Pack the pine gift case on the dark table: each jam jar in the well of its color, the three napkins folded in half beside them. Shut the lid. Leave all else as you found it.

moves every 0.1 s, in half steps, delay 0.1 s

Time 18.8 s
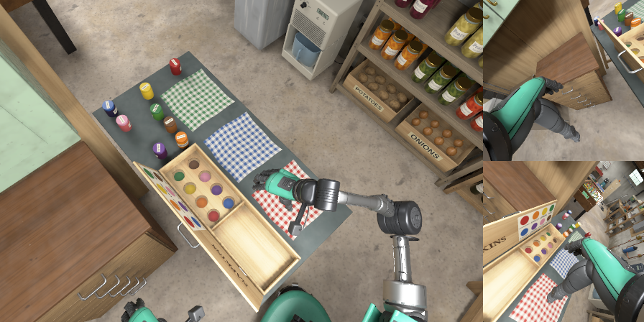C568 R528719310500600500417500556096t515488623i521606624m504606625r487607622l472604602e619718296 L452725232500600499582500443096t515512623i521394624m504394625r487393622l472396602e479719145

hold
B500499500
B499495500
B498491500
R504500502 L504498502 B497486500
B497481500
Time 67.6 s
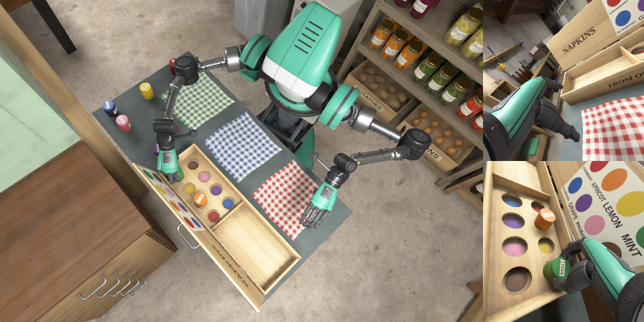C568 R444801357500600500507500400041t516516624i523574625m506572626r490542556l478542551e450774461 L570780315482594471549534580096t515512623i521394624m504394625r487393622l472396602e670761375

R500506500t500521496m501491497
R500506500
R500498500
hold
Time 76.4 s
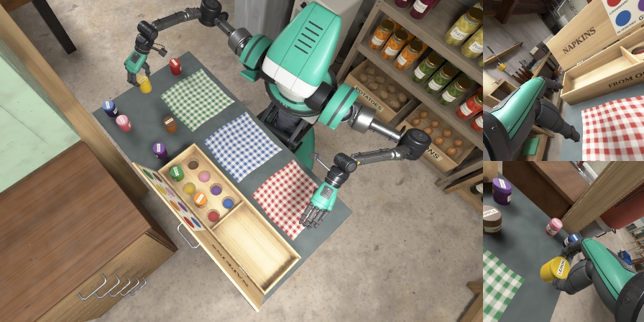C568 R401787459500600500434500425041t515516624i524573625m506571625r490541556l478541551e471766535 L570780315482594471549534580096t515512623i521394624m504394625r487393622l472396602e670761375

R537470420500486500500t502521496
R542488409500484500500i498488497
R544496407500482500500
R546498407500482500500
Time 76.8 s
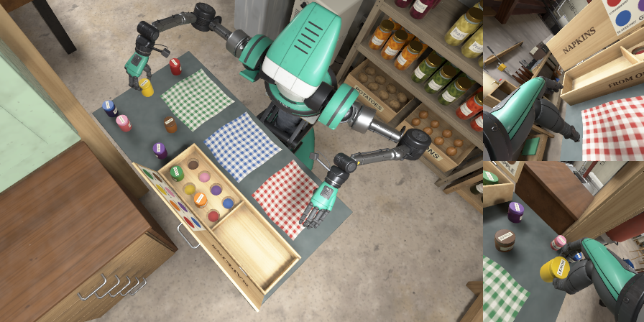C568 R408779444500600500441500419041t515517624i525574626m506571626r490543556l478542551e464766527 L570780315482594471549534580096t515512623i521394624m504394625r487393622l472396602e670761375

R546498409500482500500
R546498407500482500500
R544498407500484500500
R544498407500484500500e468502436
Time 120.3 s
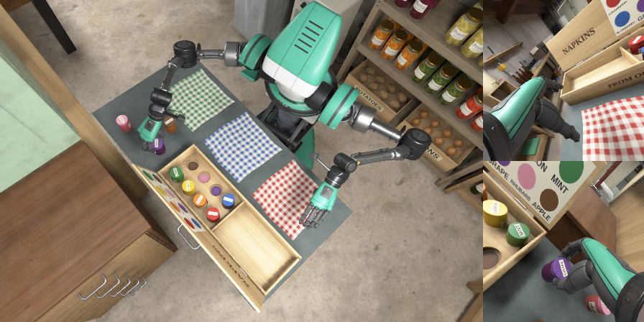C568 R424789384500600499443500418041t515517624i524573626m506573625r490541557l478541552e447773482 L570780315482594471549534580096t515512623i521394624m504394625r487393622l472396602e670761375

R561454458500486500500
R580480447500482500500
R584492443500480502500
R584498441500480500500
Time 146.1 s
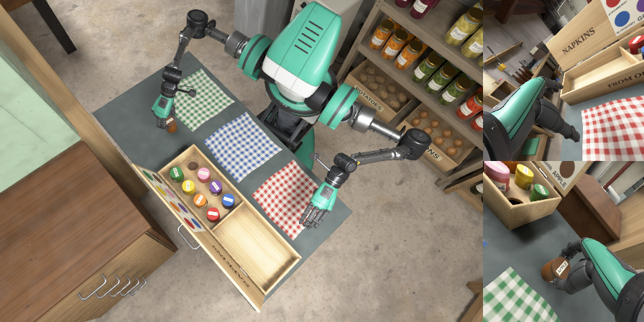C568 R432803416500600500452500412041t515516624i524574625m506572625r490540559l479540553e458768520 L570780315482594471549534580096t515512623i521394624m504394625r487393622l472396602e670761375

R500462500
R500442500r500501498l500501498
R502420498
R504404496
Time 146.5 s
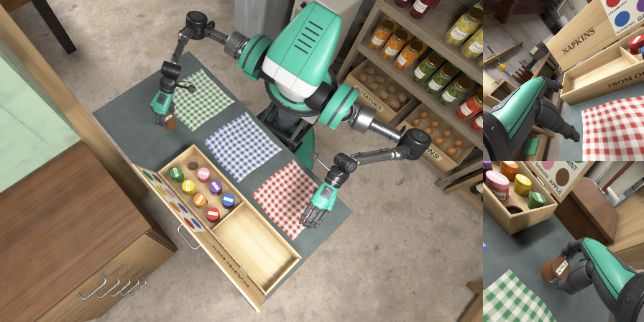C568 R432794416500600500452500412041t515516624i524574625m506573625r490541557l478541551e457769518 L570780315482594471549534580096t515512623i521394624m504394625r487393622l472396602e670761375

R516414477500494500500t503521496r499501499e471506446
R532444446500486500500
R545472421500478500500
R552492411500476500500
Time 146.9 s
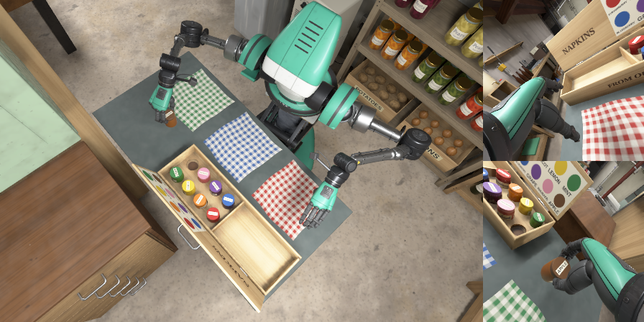C568 R435780410500600500456500410041t515516624i524574625m506572625r490542556l478542551e452770507 L570780315482594471549534580096t515512623i521394624m504394625r487393622l472396602e670761375

R554498409500476502500
R554500409500476502500
R554498409498476500500
R554498409498476500500
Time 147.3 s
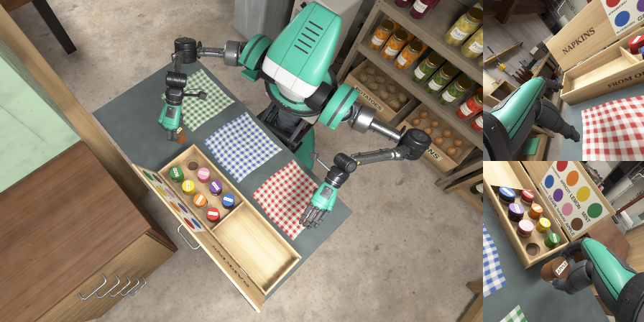C568 R447779389500600500475500403041t516516624i524574625m506572625r490542556l478542551e448773487 L570780315482594471549534580096t515512623i521394624m504394625r487393622l472396602e670761375

R550510415500478500500
R545530425500480500500e506508440
R531548448498486500500
R514558477
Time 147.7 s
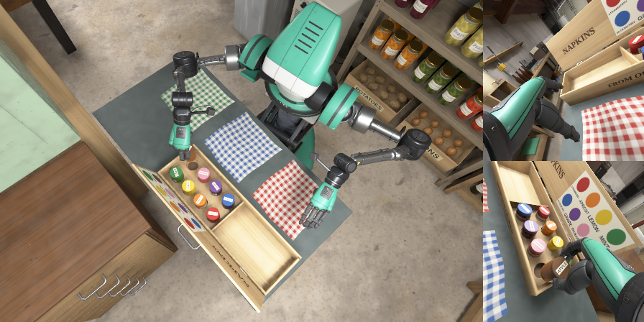C568 R458783372500600501491501400041t516516624i524574625m506572625r490542556l478542551e448775470 L570780315482594471549534580096t515512623i521394624m504394625r487393622l472396602e670761375

R502552496
R498536502
R500518502t501521496r500501500
hold
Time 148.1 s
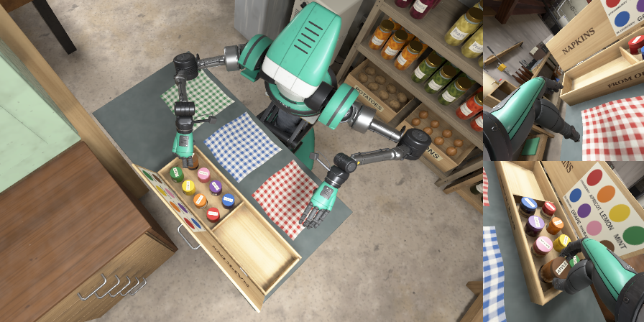C568 R458793370500600500492500400041t516516624i524574625m506572625r490542556l478542551e448779470 L570780315482594471549534580096t515512623i521394624m504394625r487393622l472396602e670761375

hold
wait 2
R500504500
R500508500
R500510500
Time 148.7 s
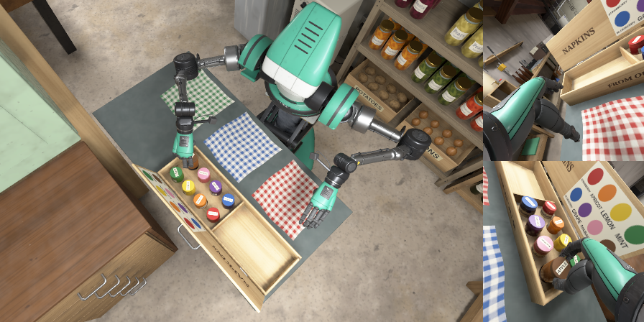C568 R458794370500600500492500400041t516516624i524574625m506572625r490543556l478542551e448780470 L570780315482594471549534580096t515512623i521394624m504394625r487393622l472396602e670761375

R500510500
R500510502
R500508502
R500508500
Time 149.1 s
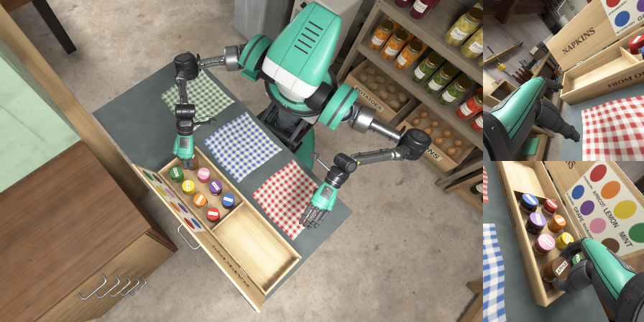C568 R458796370500600500492500400041t516516624i524574625m506572625r490543556l478542551e448781471 L570780315482594471549534580096t515512623i521394624m504394625r487393622l472396602e670761375

R500510500
R500510500
R500510502
R500508502
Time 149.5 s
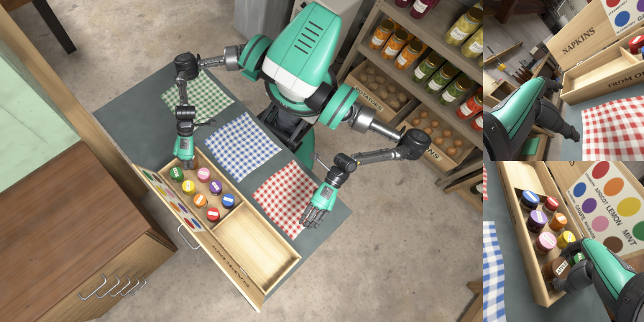C568 R458799370500600500492500400041t516516624i524574625m506572625r490543556l478542551e449782472 L570780315482594471549534580096t515512623i521394624m504394625r487393622l472396602e670761375

R500508500
R502508500
R502506500
R500504500
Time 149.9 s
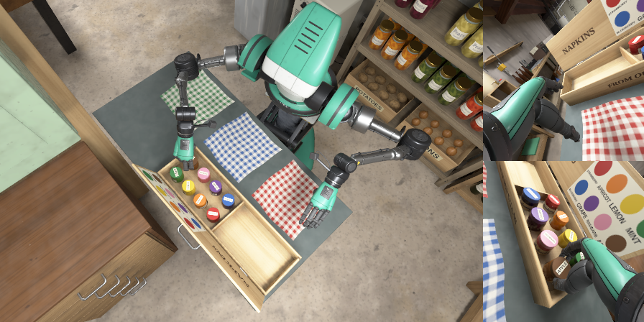C568 R458801370500600500492500400041t516516624i524574625m506572625r490543556l478542551e449782472 L570780315482594471549534580096t515512623i521394624m504394625r487393622l472396602e670761375

R500504500
R500506502
R500498500
hold
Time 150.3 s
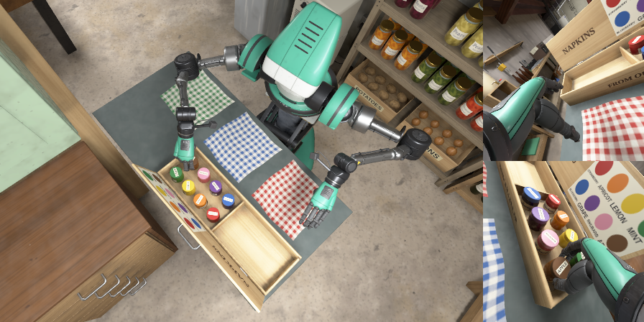C568 R458802370500600499492499400041t515516624i524574625m506572625r490543556l478542551e449783473 L570780315482594471549534580096t515512623i521394624m504394625r487393622l472396602e670761375

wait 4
R500500502t500518497i498490498m500492498
Rt500507499i499496499m500497499
Rt500499500i500501500m500501500
hold
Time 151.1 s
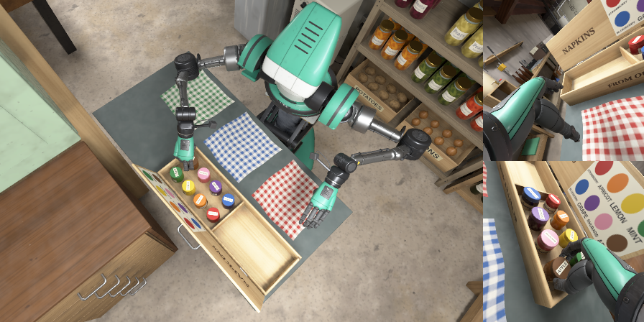C568 R458801370500600500492500400043t515515624i524574625m506573625r490543556l478542551e449783473 L570780315482594471549534580096t515512623i521394624m504394625r487393622l472396602e670761375

Rt500498500i500502500m500502500
Rt500498500i500502500m500502500
Rt500498500i500503500m500503500
hold
Rt500501500i500502500m500503500r500499502l500499501
Rt500502500r500498506l501498505
R502498504r500498505l500498504
Rr500497505l501498506
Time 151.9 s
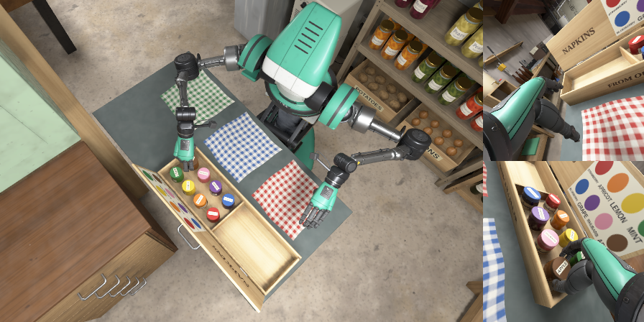C568 R458802370500600500492500400050t515513624i524579625m506578626r490542558l478541552e449783473 L570780315482594471549534580096t515512623i521394624m504394625r487393622l472396602e670761375

Rr500498503
R500498500r500499503l501500504
R500496500l500500502
R500488500r500500502
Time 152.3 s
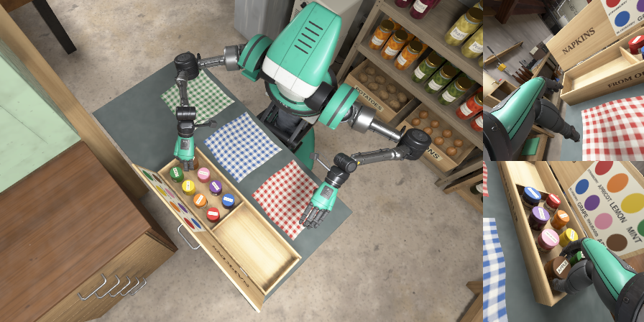C568 R458801371500600500492500400049t515514624i524579625m506579626r490539563l479539557e449783473 L570780315482594471549534580096t515512623i521394624m504394625r487393622l472396602e670761375

R500478500r500501501l500500501
R500470500r500501501
R502464502r500501501
R502472502
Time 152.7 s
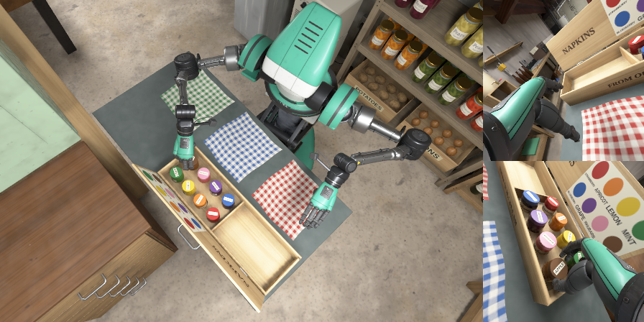C568 R458798370500600500492500400049t515514624i524579625m506579626r490540565l478539559e449781472 L570780315482594471549534580096t515512623i521394624m504394625r487393622l472396602e670761375

R500488500
hold
hold
hold
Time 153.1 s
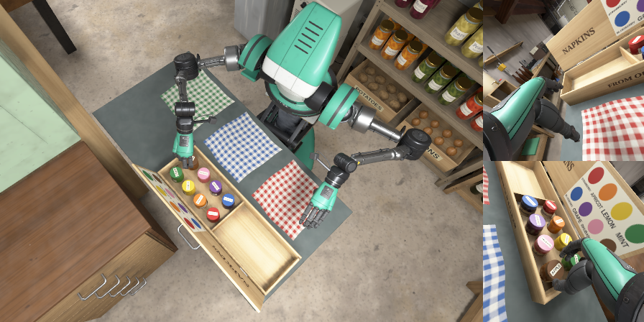C568 R458794370500600500492500400049t515514624i524579625m506579626r490540566l479539560e448780471 L570780315482594471549534580096t515512623i521394624m504394625r487393622l472396602e670761375

hold
Li501500500r500516501l500505502
Li502500500m501500500r500543492l502529507
Lm502500500r502563465l506558492
Li502500500r503550448l507560464
Lr503524456l505535455
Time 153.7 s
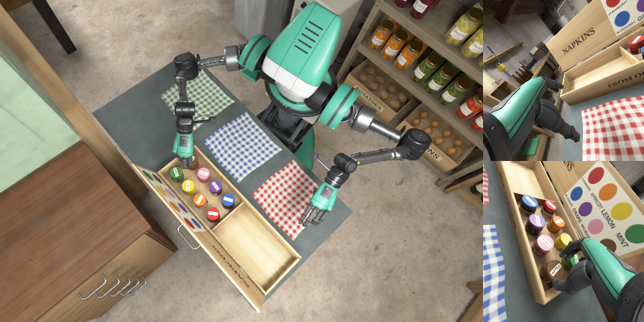C568 R458794370500600500492500400049t515514624i524579625m506579626r490540566l479539560e448780471 L570780315482594471549534580096t515512623i523395624m505394625r488436613l474425609e670761375

Lr501504478l501509465
Ll500500488
Rt500501500i500499500m500499500 Lt500499500i500504501m500502500r500500496l500500494
R504494504 L494500506t500493501i500510501m500507500
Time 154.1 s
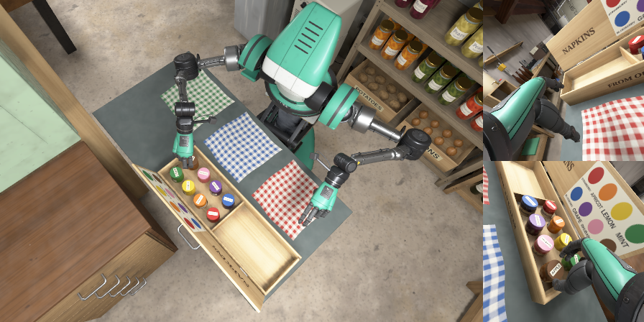C568 R458794370500600500492500400049t515514624i524579625m506579626r490540566l479539560e448780471 L570780315482594471549534580096t515512623i524395624m506394625r490460570l478461563e670761375

R511486511 L485502515504502498500t500489501i500514501m500512500
R521476519500502500500 L472506528506504496500t500485501i500512500m500512500
R532470526500504500500 L461510540508506497500t500487500i500511500m500512500
R542478527498514498500 L449514551512508497500t500488500i500511500m500512500
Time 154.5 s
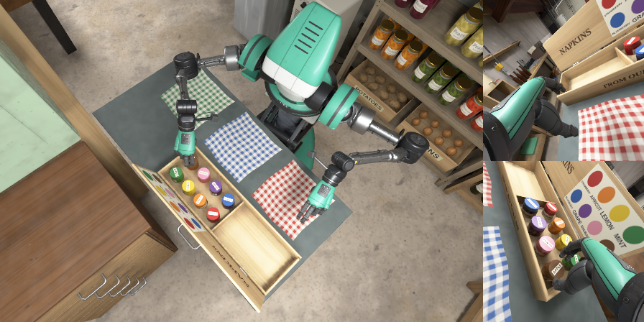C568 R461791372500600500491500400048t515515624i524578625m506578626r490540566l479539560e448779472 L567781318483595474550532580080t515502624i524408626m506405625r490460566l478461560e668764372

R552492525498522496500 L438516558514510495500t500487500i500511500m500512500
R555502524498526494500 L432518564514512495500t500493500i500504500m500511500
R553506522498528494500 L430518566514512493500t500495500i500504500m500505500e406554438
R553506522496530494500 L432516566514510493500t500502500i500501500m501500500
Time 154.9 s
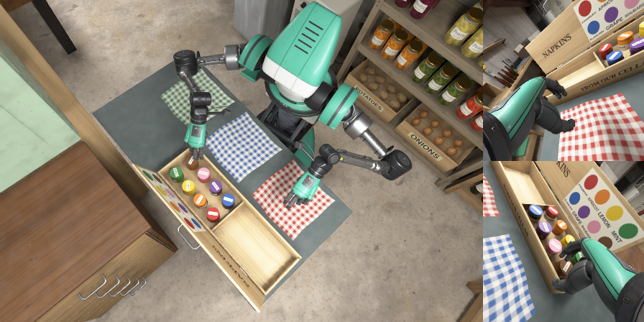C568 R471789378502600498478498403048t515515624i524578625m506578626r490540566l479539560e448779474 L554785330484597484557522579052t515487624i524420626m506419625r490460566l478461560e655778358

R553506522496528496500e500494496 L432516566514510495500t500493499i500506499m500503499r500499499
R553506522498528496500 L432518566514510495500t499500500i500501500m500501500
R553506522498528494500 L434518566514510495500t500495500i500503500m500503500
R547506519498524494500 L442516556512510495500t500501500i500498500m500500501
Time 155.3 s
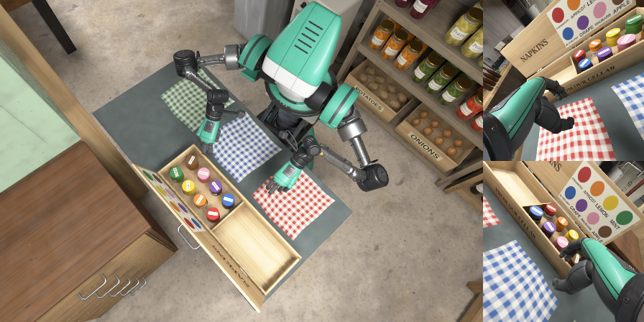C568 R481790382504600495460497409048t515515624i524578625m506578626r490540566l479539560e448778473 L542788342487599494563513577047t515484624i524424625m506421625r490460566l478461560e634785348

R537504514498520496500 L453512545510508497500i500499500r500500501
R527502510498514498500 L468508532508506499500t500501500
R518502505500508498500 L481504521506504498500
R508500503 L491502509
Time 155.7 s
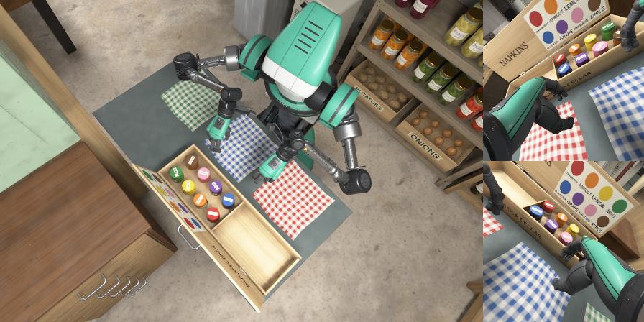C568 R490791385506599492445497417048t515515624i524578625m506578626r490540566l479539560e449778469 L530791354490599503568504574047t515484624i524423625m506422626r490459566l478461560e620788346

L496500502
R502498502500500500500
hold
R500500500
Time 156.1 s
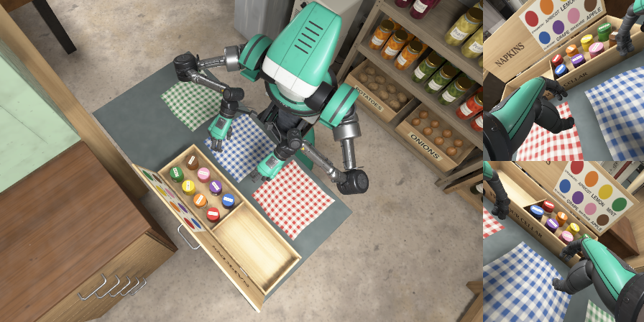C568 R491791386507599492442497418048t515515624i524578625m506578626r490540566l479539560e449778468 L528792356491599505568502573047t515484624i524422625m506422626r490459566l478461560e618788345

B494502492
R500500500 B482506475
B469510457
B461513448
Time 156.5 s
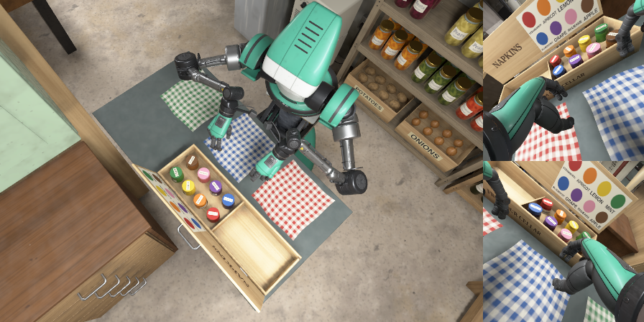C568 R491792390507599492440498420047t515515624i524578625m506578626r490540566l479539560e451778474 L526792358491599506571502571047t515484624i524422625m506422626r490459566l478461560e617788346

B461513448
B470510458
B484505476
hold
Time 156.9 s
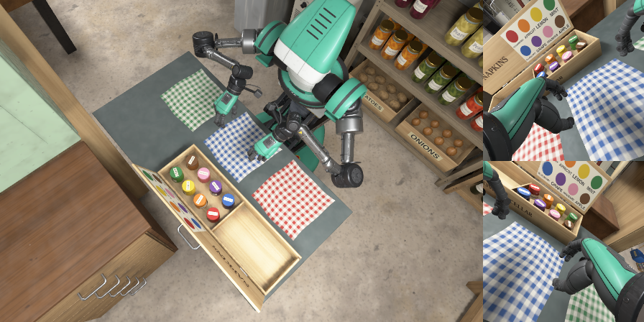C568 R495791414505599490429497430047t515515624i524578625m506578626r490540566l479539560e467778502 L526791378491599506580503560047t515484624i524422625m506422626r490459566l478461560e612788351

hold
hold
hold
hold
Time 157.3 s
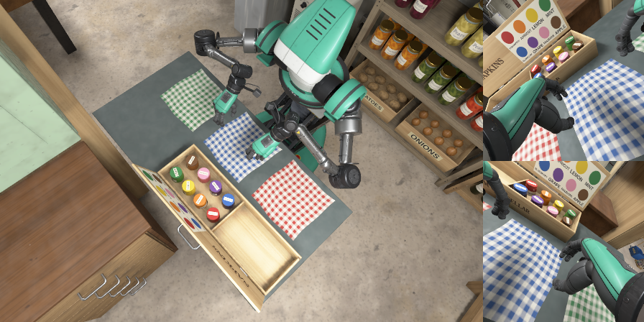C568 R494792415505599491428498430047t515515624i524578625m506578626r490540566l479539560e468778503 L525792378492599507581502559047t515484624i524422625m506422626r490459566l478461560e612788351

L502498502
hold
hold
hold
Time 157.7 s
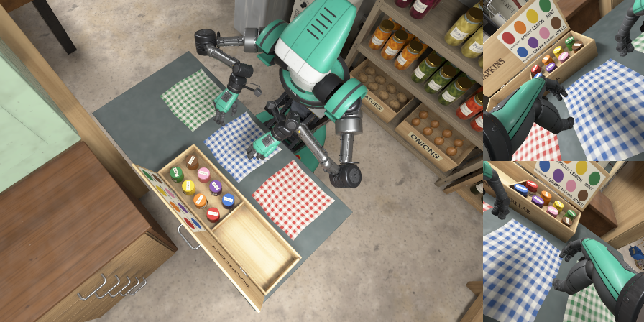C568 R495791415505599491428497430047t515515624i524578625m506578626r490540566l479539560e468778503 L525791379492599507581503559047t515484624i524422625m506422626r490459566l478461560e612788351

R502500500 L502500500
R500508500 L500508500
R500520502 L500518500
R500534502 L502534500
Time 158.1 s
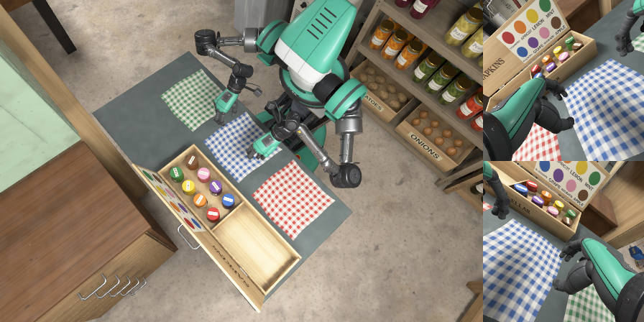C568 R495792415505599491428497430047t515515624i524578625m506578626r490540566l479539560e468778504 L525792379492599507581503559047t515484624i524422625m506422626r490459566l478461560e612788351

R500548502 L502548500
R500562504500502500500 L502560498
R500570504 L502568498500502500500
R502564504 L502562498
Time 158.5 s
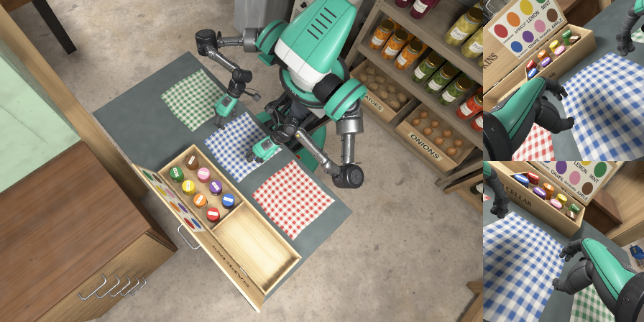C568 R495802416505599491428497431047t515515624i524578625m506578626r490540566l479539560e469783507 L525802378492599507581502559047t515484624i524422625m506422626r490459566l478461560e617793352

R502550504 L502550500
R500532502 L502532498
R500520502 L502520500
R500510500
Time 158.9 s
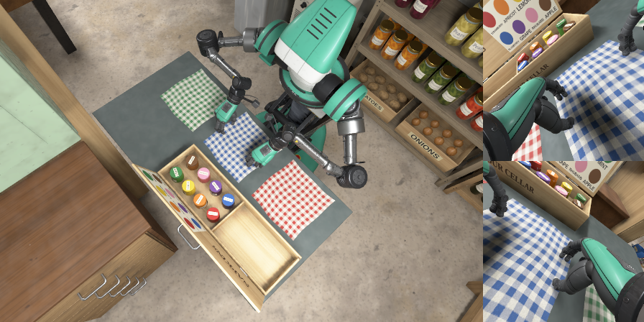C568 R495813416505599491428497431047t515515624i524578625m506578626r490540566l479539560e470787511 L526813378492599507581502558047t515484624i524422625m506422626r490459566l478461560e622796354

L500502500
hold
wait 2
R500502502 L500502500
R500504502 L500504500
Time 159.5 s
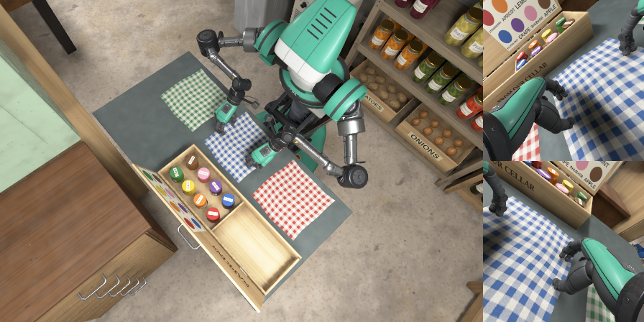C568 R495815416505599491428497431047t515515624i524578625m506578626r490540566l479539560e470788511 L526814378492599507581502558047t515484624i524422625m506422626r490459566l478461560e622797354

R500506500 L500506500
R500506500 L500506500
R500508500t500501500 L502506500
L500508500
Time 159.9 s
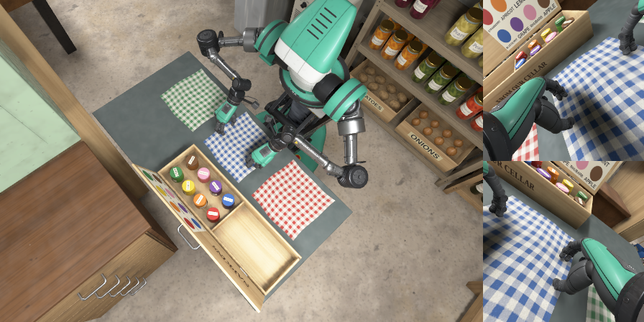C568 R495815416505599491428497431048t515515624i524578625m506578626r490540566l479539560e470788511 L526815378492599507581503558047t515484624i524422625m506422626r490459566l478461560e623797354

L500508500m500501499
L500506500
R500506500
Rt499501501 Lt500501501
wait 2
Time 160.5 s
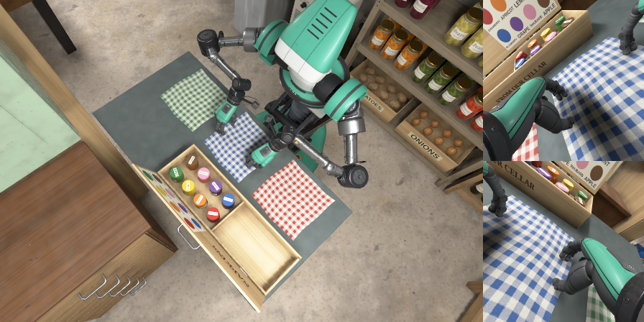C568 R495815417505599491428498431047t515516624i524578625m506578626r490540566l479539560e470788511 L526815378492599507581502558046t515483624i524422625m506423625r490459566l478461560e623797354

Rt499501500
R500506498 Lt500502500
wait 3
R498506500
R498506500500500498500 L500506500500500498500t500502500
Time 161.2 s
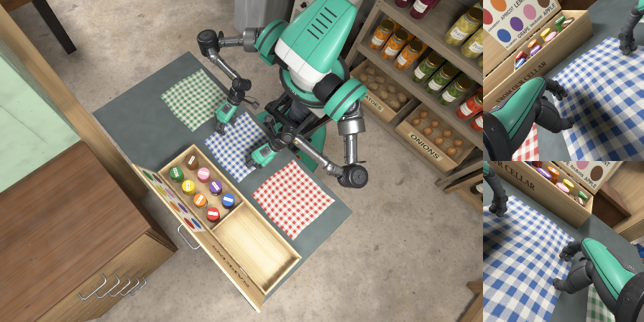C568 R495815416506599491428498431047t514516625i524578625m506578626r490540566l479539560e470788511 L526815378492599507581502558046t515484624i524422625m506423625r490459566l478461560e623797354

R498506500502500498500t500501500 L498506500502500498500
R498506500502500498500 L498506500502500498500
R498506498502500498500t500501499 L498506500502500496500m500499501
R498508498502500498500 L500506500502502496500
